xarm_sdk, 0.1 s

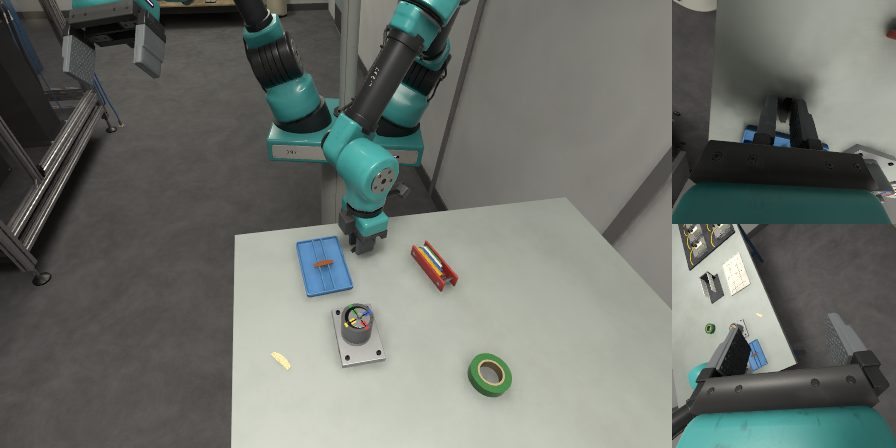R 622 -310 1229, 79 5 -61, -7 -98 -18, 94. L 585 43 865, 0 0 -100, 88 48 0, 19. Camera 1094 2 1431, -70 -2 -71, -4 100 2
right.set_servo_cartesian([621.5, -309.9, 1229.2, -163.8, -50.8, -16.8])
right.set_gripper_position(850)
left.set_servo_cartesian([584.7, 43.2, 864.6, 179.9, 0.0, 118.6])
left.set_gripper_position(173)

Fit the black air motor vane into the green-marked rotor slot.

left.set_servo_cartesian([580.4, 51.6, 863.6, 179.9, 0.1, 118.5])
